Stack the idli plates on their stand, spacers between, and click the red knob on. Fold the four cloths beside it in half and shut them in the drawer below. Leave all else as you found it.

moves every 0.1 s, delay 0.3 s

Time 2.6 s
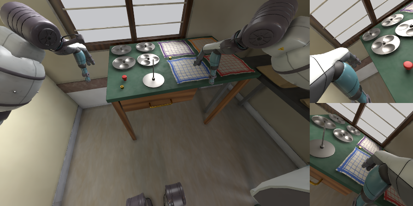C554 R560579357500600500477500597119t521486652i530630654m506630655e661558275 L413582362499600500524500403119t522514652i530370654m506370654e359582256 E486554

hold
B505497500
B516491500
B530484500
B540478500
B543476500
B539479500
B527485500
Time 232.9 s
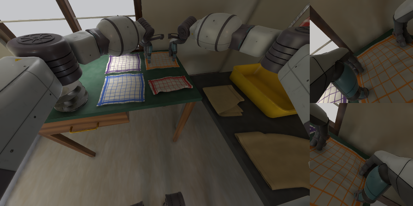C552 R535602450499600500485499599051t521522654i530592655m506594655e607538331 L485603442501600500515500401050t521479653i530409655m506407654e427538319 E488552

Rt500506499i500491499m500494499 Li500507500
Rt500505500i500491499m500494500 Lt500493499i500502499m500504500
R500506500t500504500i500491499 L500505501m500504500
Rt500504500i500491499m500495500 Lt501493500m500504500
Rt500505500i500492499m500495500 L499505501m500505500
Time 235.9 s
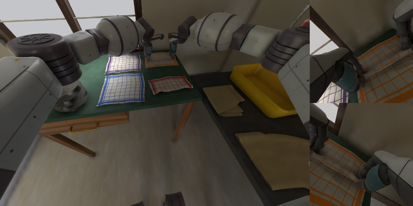C552 R535602450498600500485500599000t520555652i530571656m506571652e607537331 L485603441501600500515500401000t523446649i530422652m506434652e426538318 E488552

L500502500m501505499
L500502500t500493498
Li500505499
Lt500492497m500506498
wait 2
R501500500501500500500 L500500500t500491497i500506499
R501496500502500500500 L500496500501500500500
R500490501503500500500 L500490500502500500500m501506498
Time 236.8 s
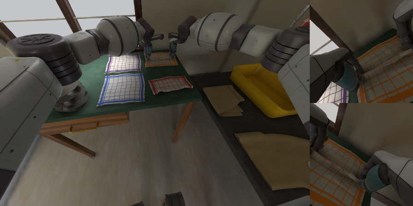C552 R535602450498600500485500599000t520555652i529571656m506571652e607537331 L485603442501600501515501401000t523444649i529425652m506435653e426538318 E488552

R500484501503501501500 L500484500503500500500t500490497i500507498m501507498
R500481500504501501500 L500480500504500500500t500490496
R500480500504500501500 L501480499504500500500t500489496m500508497
R499479501504500501500 L500480500504500500500i500508497
R498479501504500501500 L499480500504500500500e492487498
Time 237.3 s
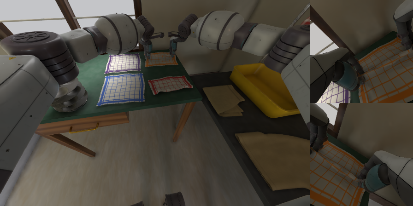C552 R535598450498600504485496599000t520555652i529571656m506570652e608536330 L485599442501600503515503401000t524444650i530425653m506436654e424537318 E488552

R498480501506499501500 L499479499505500500500t500488495
R499481500508498501500 L499479498507499501500
R499481500508498502500 L500479498508498501500
R498480501508498502500 L499480499508498501500
R498481501508499502500 L499481499508499501500
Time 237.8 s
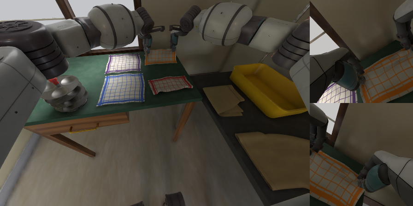C552 R534587451496599512485487598000t520555652i529571656m506570652e612533328 L485588442501599512515512402000t524444650i530425653m505437654e420531317 E488552

R498482501507499502500 L498481499508499501500e490489496
R498483501506499501500 L498482499507499501500
R498485500506498501500 L498485498506499501500
R499490500505499501500 L499490499504499501500
R500495501 L499493500503499501500
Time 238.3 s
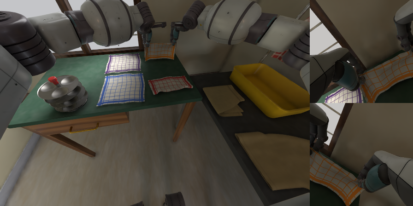C552 R534576452493596526483473595000t519555652i529571656m506570652e617532325 L484577442498596527518527405000t524444650i530425653m505437654e414526315 E488552

R500498501501500501500
hold
hold
hold
hold
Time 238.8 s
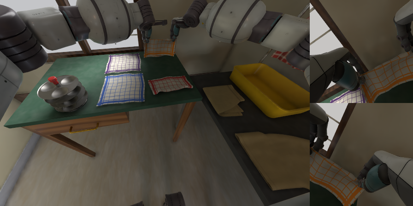C552 R533571452491594533482466592000t519555652i529571656m506570652e619531324 L484571442496594534519534408000t524444650i530425653m505437654e412524314 E488552

hold
hold
hold
hold
hold
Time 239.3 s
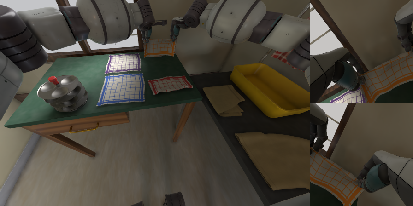C552 R533571452491594533482466592000t519555652i529571656m506570652e619531324 L484571442496594534519534408000t524444650i530425653m505437654e412524314 E488552

hold
hold
hold
hold
R500501500502500500500 L500501499502500500500
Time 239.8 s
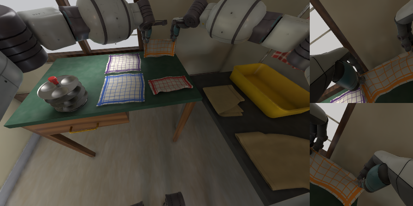C552 R533571452491594533482466592000t519555652i529571656m506570652e619531324 L484572442496594534519534408000t524444650i530425653m505437654e412524314 E488552

R500503499505500501500 L500503498505500501500
R501507498509500501500 L500507498509500502500
R501509496512500502500 L501509496512500502500
R502512493512499503500e516518489 L502512493512500503500e492509497
R502512489511499503500e516517488 L503513489511500503500
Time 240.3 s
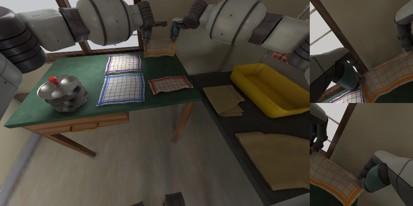C552 R533571452490593536482463591000t519555652i529571656m506570652e620533323 L484572441496593537518537409000t524444650i530425653m505437654e411525314 E488552

R503512486507500502500e514514489 L503512486507500501500
R503511484e512511490 L503512484
R503510483 L503509484
R503510483 L503510483
R504510483 L503511483
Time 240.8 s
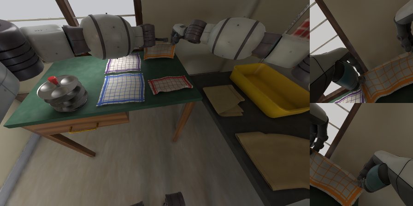C552 R533577448487584553483446582000t519555652i529571656m506570652e628541317 L485577437492584554517554418000t524444650i530425653m505438654e406530312 E488552

R504510484 L504511484e494502497
R503510484 L504510484499500500500
R504510484498500499500 L503509484498500500500
R504510483497500499500 L503510483497500500500
R503509483497500499500 L503509484497500500500
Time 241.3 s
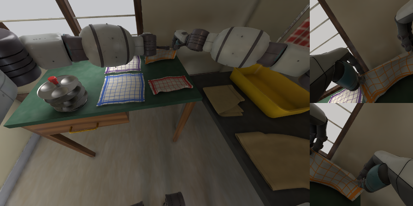C552 R535582439487584553483445582000t519555652i529571656m506570652e633544312 L486583428492584554517555418000t524444650i530425653m505438654e402533311 E488552

R504510484497500499500 L503510484497500500500e496500498
R503510484497500500500 L503510484497500499500e496499498
R503510484497500500500 L503510484497500499500
R503510484497500499500 L503511484497500500500
R504511485497500499500 L503511484497500500500
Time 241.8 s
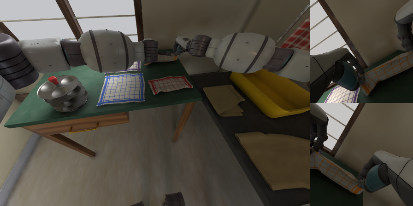C552 R537587430488586550483449584000t519555652i529571656m506570652e638545308 L488588420493586551517551416000t524444650i530425653m505438654e400534309 E488552

R503511485 L503511485497500500500
R503511485498500500500 L503511485e498502499
R503511485497500500500 L503511485498500500500e498502499
R503510486 L503509487498500499500e498503499
R502508488498499499500 L502508489498499499500e498503499
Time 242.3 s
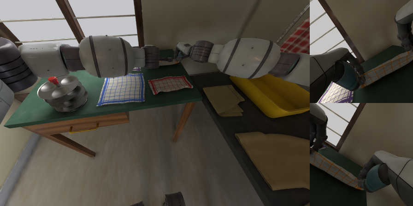C552 R539593421489588546483453586000t519555652i529571656m506570652e642546304 L490594411494588546517547413000t524444650i530425653m505438654e398537308 E488552

R502506492 L502506492498500500500
R501503495499500500500 L501504495
L500502497
R500501500
hold
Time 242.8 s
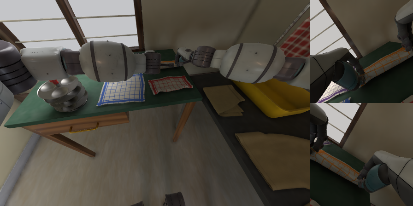C552 R540598415489590543482456588000t519555652i529571656m506570652e644547301 L491598404494590544518544412000t524444650i530425653m505438654e397538308 E488552

R500500500
Lt500489496i499508498
R500499499t503509496i501490496m500502500 Lt499497499i499504499m501500499
R501498499t502491500i501503498m500509501 L500499499t498513502i500497501m500487500
R501498499t502479501i500513499m500513502 L501498499t498523503i500492501m500481501
R500498499t502476502i500515500m500511502 L501498499t498524502i500491501m500483500
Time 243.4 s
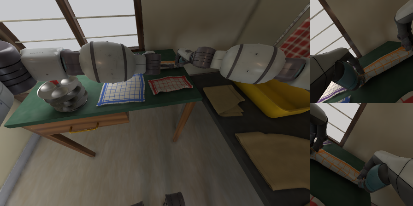C552 R540598414489590542482456588000t519555652i529571656m506571652e645547301 L491599403494590543517544412000t524444650i530425653m505437654e397538308 E488552

R500498499t500484501i500511501 L500498499t499514501m500490500
R500498499t500495500i500503500 L500498498
R501498497e501495499 L501498497t500501500
R501498494499500500500 L501497494499500500500
R502496491498500499500 L502495490497500499500
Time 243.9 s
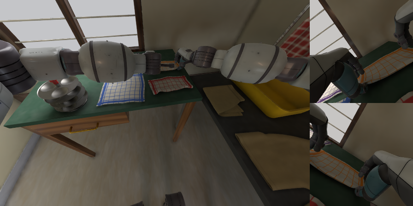C552 R541597413489590542482456588033t521531653i530585655m506584654e645546300 L491598403494590543517544412031t522468653i530416654m506417654e397538308 E488552

R502494488496500499500 L502494488496500499500
R502490489495500499500 L502491490495500499500
R502488493494500499500 L501488493494500499500e499488500
R500486497493500498500 L500485497493500499500e500485500
R499484499493500498500 L499484500493500499500e498486499
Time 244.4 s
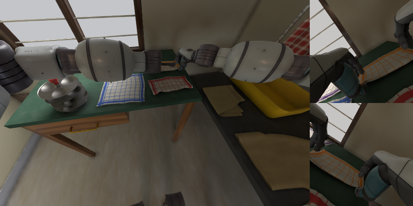C552 R541595409490592539482460590032t522532653i530584654m506584655e647544299 L492596398495592539518540410032t522468653i530416654m506416654e396537307 E488552

R496483499493500499500 L495483500493499499500e497487498
R493485498493500499500 L492484498493499499500e495489497
R490483498494500498500 L490483498494500499500e492488495
R488485497494500498500 L488485497494500499500e490490494
R488485497495500498500 L488484497495500499500e491489494
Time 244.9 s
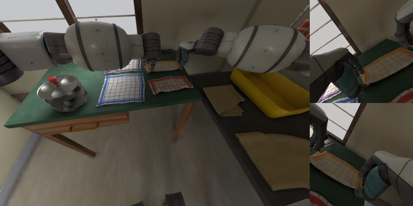C552 R541588407492596527481472594032t522532653i530584654m506584655e646539301 L491588396497596528519528406032t522468653i530416654m506416654e395530307 E488552

R489485497495500498500 L489485496495500499500
R490486497495500499500 L490487497495500499500
R492489497496500499500 L491489498496500499500
R494492498497500499500 L493492499497500500500
R496495499 L495495499498500500500
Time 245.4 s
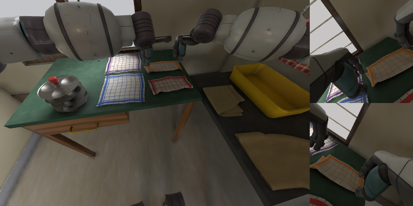C552 R535580405495598518480482596032t522532653i530584654m506584655e641534306 L486580394499598518520518404032t522468653i530416654m506416654e390525304 E488552

R498497500499500500500
hold
L500500500
hold
R499500500t500498500i500502500m500501500 Lt500502500i500498500m500497500
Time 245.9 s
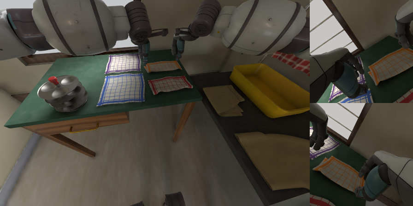C552 R533576404496599514480486597032t522532653i530584654m506584655e638532309 L483577393499599514519514403032t522468653i530416654m506416654e388523302 E488552

R496501498t500495500i500505500m500505500 L496501498499500500500t500506500i500494500m500494500
R492501495t500492500i500508500m500508500 L492502496t500509500i500491500m500491500
R486502491499501499500t500490500i500510500m500510500 L486503492499500500500t500510500i500491500m500491500e488498492
R481503488i500507500 L481503489499501500500
R477504486498501500500e489498510 L476503488499501500500
R475504485498501500500e486497512 L475504488498501499500
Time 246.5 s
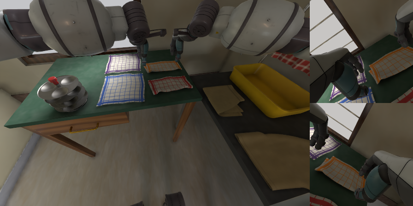C552 R530577402496599513480486597045t521526653i530591654m506591655e637532309 L481577392499599513519513403047t522475653i530408654m506408654e386523301 E488552

R475504485e485497512 L475504487498501500500
R476505485498501500500 L474505487498501500500
R475504485498502500500 L475504487498501500500
R475505484 L475505486498501500500
R475504485499501499500 L475504487498501499500e479500480
